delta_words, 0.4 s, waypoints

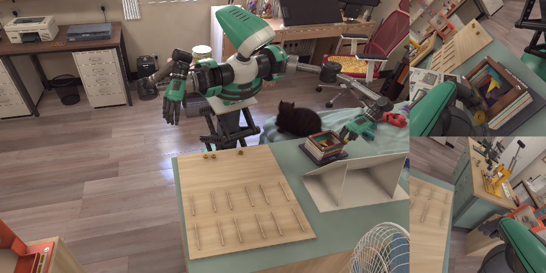R -100 616 842, 0 100 0, -27 0 -96, 96, tips 15 -12 123, 21 106 124, 4 106 125, -13 107 122, -28 104 102. L 685 826 917, 0 100 0, 96 0 26, 18, tips 17 -30 124, 24 -63 126, 6 -63 125, -10 -42 56, -22 -42 51. Base. Camera 925, 0 66 75, 100 0 0

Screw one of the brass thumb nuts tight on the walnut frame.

R right 0t500500500m500500500 L up 4 ccw 28 open 6t500503500i500496500m500497500r500501501l501501501
